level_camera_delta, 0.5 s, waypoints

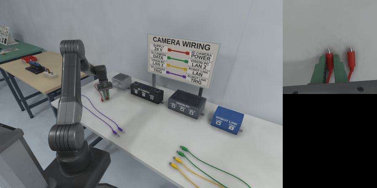R -287 711 1050, 9 98 -19, -90 0 -43, 13. Base. Camera 727, -1 54 84, 100 2 0

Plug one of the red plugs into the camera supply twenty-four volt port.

R504478507501490500488 B500500500
